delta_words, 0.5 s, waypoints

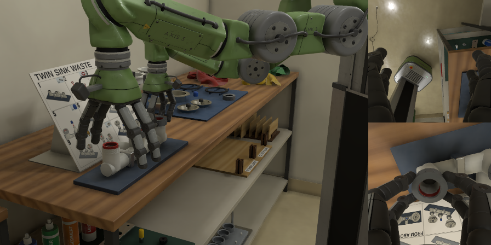R -80 394 1263, 0 100 0, -62 0 -79, 39, tips 19 -28 146, 18 27 146, -18 27 146, -18 -27 146. L -120 280 717, 0 100 0, -82 0 57, 126, tips 18 74 147, 18 -74 147, -18 -74 147, -18 74 147. Base. Camera 492, 0 31 95, 100 0 0

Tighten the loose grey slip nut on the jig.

R up 1 cw 30 close 15t500510497i500484495m500486496r500514496 L right 0 B500500500
